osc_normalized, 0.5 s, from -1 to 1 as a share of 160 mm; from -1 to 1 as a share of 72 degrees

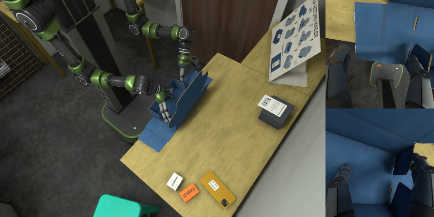R 574 -52 867, 67 -8 -74, 32 -87 38, 126, tips 0 -74 146, 12 74 146, -12 74 147. L 497 190 871, 21 2 -98, 7 -100 0, 126, tips 0 74 146, 12 -74 147, -12 -73 147. Base. Camera 1025 -441 1913, -42 30 -86, 75 64 -14

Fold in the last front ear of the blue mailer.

[0.000, 0.000, 0.000, 0.000, 0.000, 0.000, -1.00, 0.000, -0.006, -0.005, 0.000, 0.004, 0.007, 0.000, 0.000, 0.000, -0.157, -0.270, -0.117, -0.003, 0.038, 0.007, -1.00, 0.000, 0.000, 0.000, 0.000, 0.000, 0.000, 0.000, 0.000, 0.000, 0.000, 0.000, 0.000]
